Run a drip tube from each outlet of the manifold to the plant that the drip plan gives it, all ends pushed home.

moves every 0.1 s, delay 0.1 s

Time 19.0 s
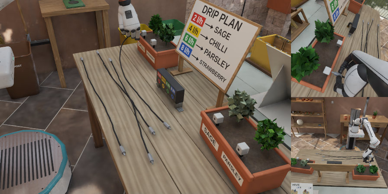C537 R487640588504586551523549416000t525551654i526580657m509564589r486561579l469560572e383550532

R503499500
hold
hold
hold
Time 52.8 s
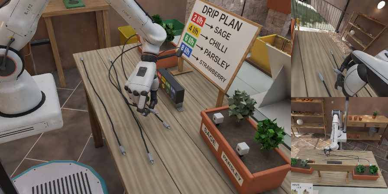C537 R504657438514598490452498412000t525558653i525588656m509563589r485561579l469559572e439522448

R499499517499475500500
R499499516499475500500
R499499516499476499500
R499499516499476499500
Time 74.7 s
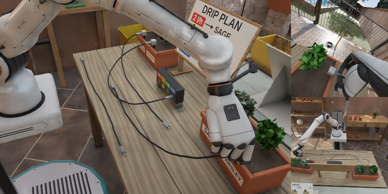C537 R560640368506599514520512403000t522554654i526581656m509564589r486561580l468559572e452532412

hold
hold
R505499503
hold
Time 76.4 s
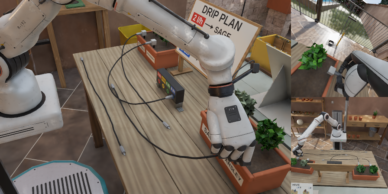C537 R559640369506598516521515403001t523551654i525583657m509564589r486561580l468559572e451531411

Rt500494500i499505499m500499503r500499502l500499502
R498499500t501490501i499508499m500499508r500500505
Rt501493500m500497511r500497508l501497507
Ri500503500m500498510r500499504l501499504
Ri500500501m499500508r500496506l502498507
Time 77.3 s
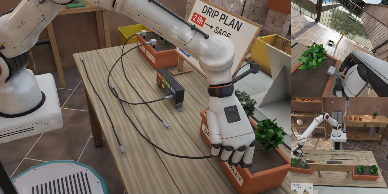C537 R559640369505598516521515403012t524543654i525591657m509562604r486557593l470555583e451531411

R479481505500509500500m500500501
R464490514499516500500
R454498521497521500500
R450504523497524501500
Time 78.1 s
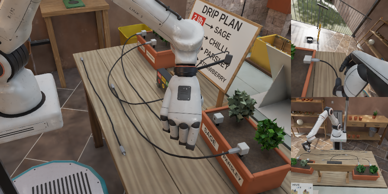C537 R530636380513599507471510405012t524543654i525591657m509562605r486557594l470555584e437518420

R448507525498525503500
R448507525498526504500
R449507524499526504500
R449508524499526504500
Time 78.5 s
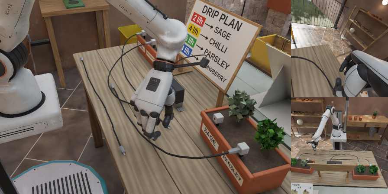C537 R506639392512599497434506425012t524543654i525591657m509562605r486557594l470555584e432514425

R449513523499525504500
R453519522500522503500
R460528519501516503500
R467535516501510503500
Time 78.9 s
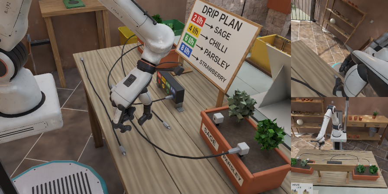C537 R487644401508599492414503449012t524543654i525591657m509562605r486557594l470555584e430513426

R475537512501506502500
R481536510
R486531507
R489524505
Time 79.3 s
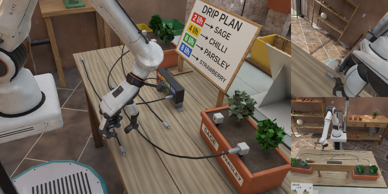C537 R476660407505600491409501458012t524543654i525591657m509562605r486557594l470555584e436516428

R494513503
hold
hold
hold
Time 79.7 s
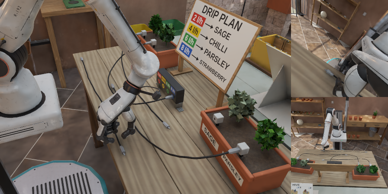C537 R473666408504600492409501458012t524543654i525591657m509562605r486557594l470555584e439519429

R503504491500503500500
R507509484500505501500
R507514485500504501500
R504515491500502500500
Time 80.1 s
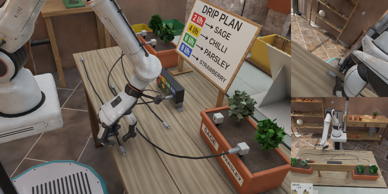C537 R475669404503600492407500463012t524543654i525591657m509562605r486557594l470555584e444522426

R501510496
hold
hold
Rt500502500i500498500
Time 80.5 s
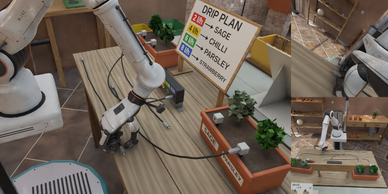C537 R476673402503600492407500464012t524543654i525590656m509562605r486557594l470555584e446524425

Rt500505500i500495500
hold
Ri500495500
Rt500502500i500496500
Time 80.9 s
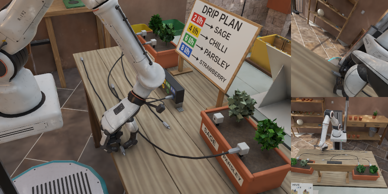C537 R476673402503600492407500464005t524547654i525586656m509562605r486557594l470555584e445524425

Rt500502500i500496500
Rt500502500i500496500
Rt500503500i500496500
Rt500499500i500499500
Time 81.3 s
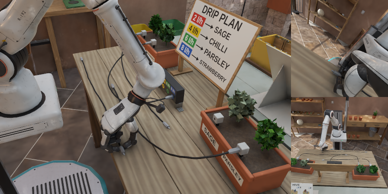C537 R476673402503600492407500464002t524549655i526582656m509562605r486557594l470555584e445524425

Rt501503498i501497498m500500499r500501499l500500499
Rt501507496i501493496m500500495r500500496l500500497
Rt502511495i502490495l501500496
Rm500500495r500500496l501501496
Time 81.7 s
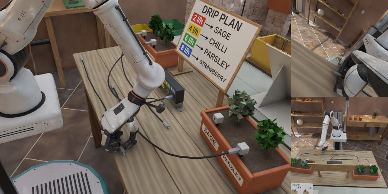C537 R476673402503600492407500464000t524550653i526581655m509562602r486557591l470555582e445524425

Rt501510496m500500495r500500496l501501496
Rr500500496
Ri501491496m500500496r500501496l500501497
Rm500500496r500501496l500501497
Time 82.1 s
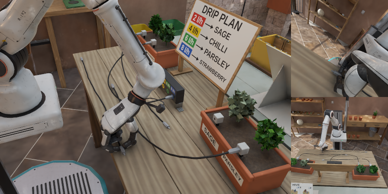C537 R476673402503600492407500464000t524551653i526580655m509562597r486557586l470556578e446524425

R499497500
R500489500m500500496r500501496l500501497
R502478500500499500500
R507467499500495500500m500501497r499501497l500501498
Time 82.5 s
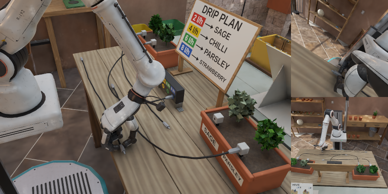C537 R476670402503600492407500463000t524551654i526580656m509562592r486558582l470558574e444523425

R513459498500490500500m500502498r499502498l500501498
R520456498500485500500
R527458498499480501500
R532469498499477501500r500502499
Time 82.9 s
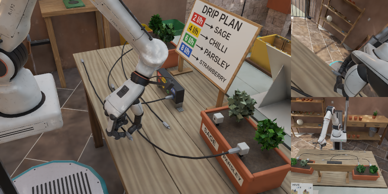C537 R483652402505600494415501447000t524551654i526580656m509564589r486560580l469559572e434516426

R535481497499475500500
R536489497499474499500
R537492497499474499500
R536494497499474499500
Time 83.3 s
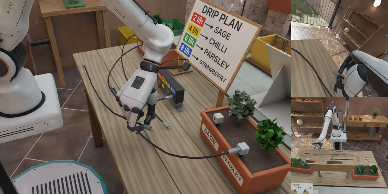C537 R501644400507600496444500417000t524551654i526580656m509564589r486561579l469559572e432514429

R536494497499473499500
R536494497499473499500
R536493497500474499500
R536494497500473499500
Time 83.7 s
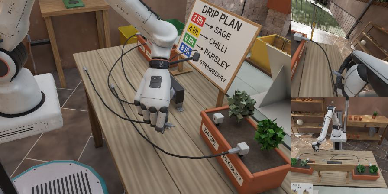C537 R517642399507600499481500402000t524551654i526580656m509564589r486561579l469559572e432514428

R535494497500474498500
R534494497500476498500
R532496497500478498500
R528501500500484498500
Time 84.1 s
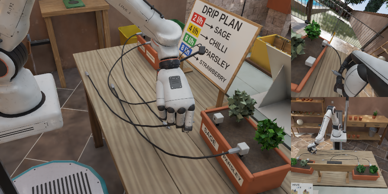C537 R530640397507600502514501401000t524551654i526580656m509564589r486561579l469559572e432514427

R523505502500491499500
R513504502500496499500
hold
hold
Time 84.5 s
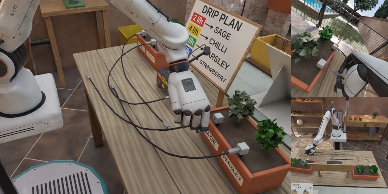C537 R538642398507600503526501404000t524551654i526580656m509564589r486561579l469559572e436517426

hold
hold
hold
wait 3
R504499501
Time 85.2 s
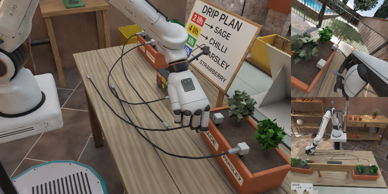C537 R538641398508600503526501403000t524551654i526580656m509564589r486561579l469559572e436517426

R509498503499500501500
R511497504499500502500
R511498504
R510498503500500501500
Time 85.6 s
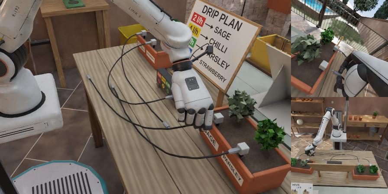C537 R542641399506600502526500403000t524551654i526580656m509564589r486561579l469559572e440519427

R508499503
R507498502
R505499502
R504499501500500499500
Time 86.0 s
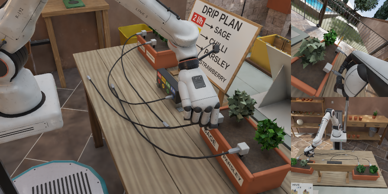C537 R546641400505600502526501403000t524551654i526580656m509564589r486561579l469559572e442521427

R503499501
hold
hold
hold
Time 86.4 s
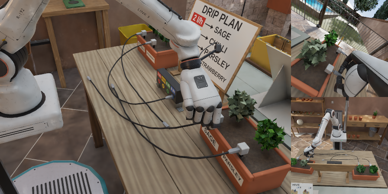C537 R547641400506600502526500403000t524551654i526580656m509564589r486561579l469559572e443522428

hold
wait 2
R501499500t503516493i503485492r500500501l501500501
R502499501t504521490i504481488
Ri504480488
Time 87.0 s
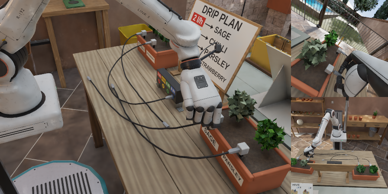C537 R548641400506600502526500403000t524551653i526580656m509564589r486561580l469559572e443522428

R502498501t504521490r499500499
Ri504479488
R503498501500501500500
R504498502502502501500
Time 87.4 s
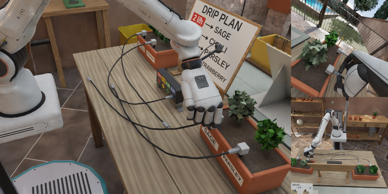C537 R548641401506600502526500403000t524552654i526580656m509564589r485561580l469559573e443522428

R506498502504503501500
R507498503505503501500
R508498504505502501500
R509498503505501501500
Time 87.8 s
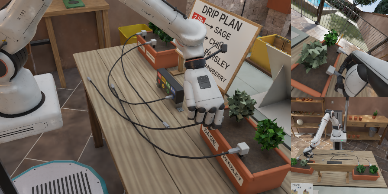C537 R550641402505600508520507402000t523552653i526580656m509564589r485561580l469559573e445524427

R508499500505500502500
R507499500505499502500
R506499502505499501500
hold
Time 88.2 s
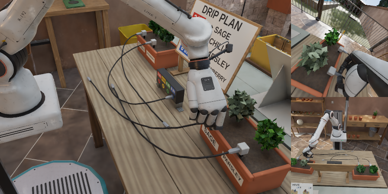C537 R550641402502599515519514403000t522552654i526580656m509564589r485561580l469559573e446524425

hold
hold
R506499502
R507499502
R508498502
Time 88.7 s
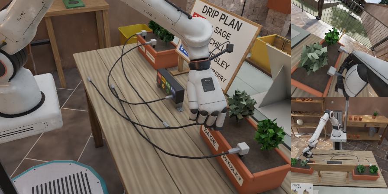C537 R550641402503599517519516403000t521552653i526580656m509564589r485561580l469559573e446524425

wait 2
R507499503
R507498503
R507497502
R507497501
R507498500
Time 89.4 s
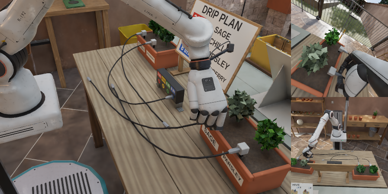C537 R551640402502599517519516403000t520552654i526580656m509564589r485561580l469559573e446525425

R508499500
R507500500
R507500502
R506500503
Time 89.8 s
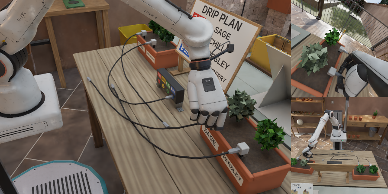C537 R551641402503599517519516403000t520552654i526580656m509564589r485561580l469559573e446525425

hold
R506499504
R506498503500499501500
R507498501
R507499501
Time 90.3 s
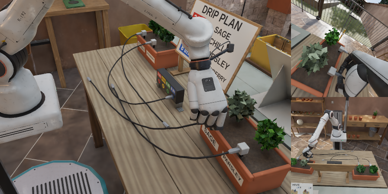C537 R551641402502599517519516403000t520552654i526580656m509564589r485561580l469559573e447525425

hold
hold
R503499501
R500499500t505516492i503485491
R500499500t501505498i501494498l500501500
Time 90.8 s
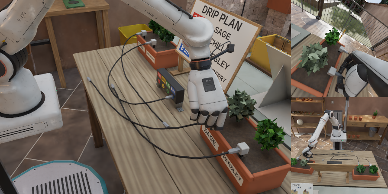C537 R550641402502599517520516403000t521552654i526580656m509564589r485561580l469559573e446524425

Rt499500500i500501500l500500501
Rt500499500l500499500
Rt500499499i500502499l501500500
Rt501498499i500502499l501500500
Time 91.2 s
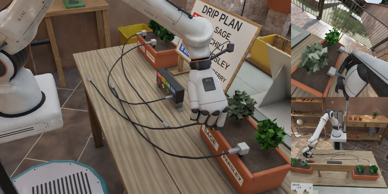C537 R551640402502599517520516403001t519550654i526582657m509564589r485561580l468559573e446524425

Rt500496500i499504500
hold
Rt501498500m500499502r500499502l501499501
Rt503500500i500501500m500499508r500498506l501497504
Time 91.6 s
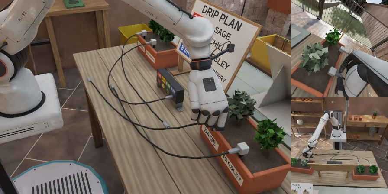C537 R551641402502599517520516403007t520547654i525585656m509564589r485561579l469559572e446524425

Ri500501500m500499508r500498505l501496505
R495499499498499499500t503500501m499500509r501498509l500498507
R491500498495498497500m499499507
R488500499493498496500m500498506r500499506l501500503
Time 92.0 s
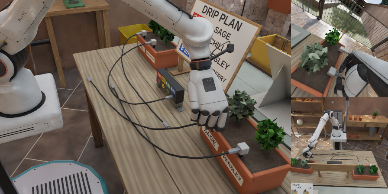C537 R550641401503599514521514403007t523547654i525587656m509562599r486558588l469555579e444523425

R488500499492497496500t501500500m500499504l501500502
R488500499493497496500m500501503r500500503l501500502
R490500498494498496500l501500503
R494500499
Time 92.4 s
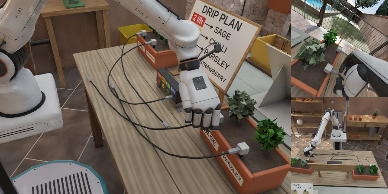C537 R546641400507600505526503403006t524546654i525587656m509561604r486557592l469556582e441520427

hold
Rl500500501
R499499500499500500500t500503500i500497500
Rt500505500i500495500
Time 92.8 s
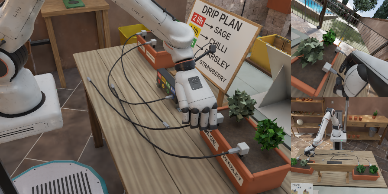C537 R545641400509600502526500403007t524546654i525587656m509562605r486557594l470555584e440519427

hold
Rt500503500i500495500
Rt500503500i501495500
Ri501495500
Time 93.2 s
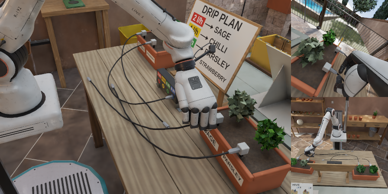C537 R545641400509600502526499404000t524551654i526582657m509562605r486557594l470555585e440519427

Rt500503500i501495500
Rt500503500i500495500
Rt500504500i500495499
Rt500505500i500494499
